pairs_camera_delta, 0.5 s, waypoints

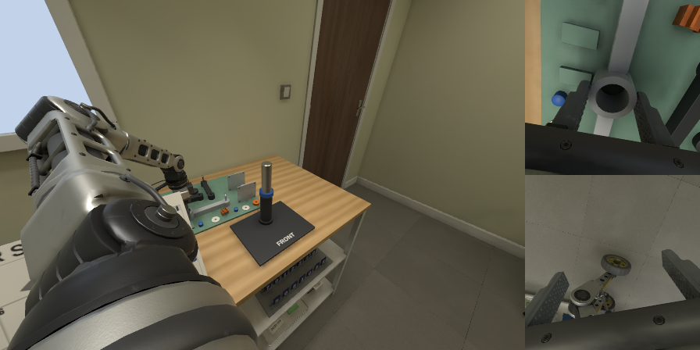R 336 667 -153, 0 87 50, -42 45 -79, 110. L -300 142 685, 0 87 50, -53 -42 74, 51. Base. Head 55 30. Camera 1292, 0 -87 -50

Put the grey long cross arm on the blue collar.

R: rotation rx=-0.1 ry=-0.1 rz=+0.1 | L: position x=+0 y=-47 z=-27 rotation rx=-0.1 ry=+0.2 rz=+0.2 grip=-10 | base forward=+0 left=+0 turn_left=+0.0
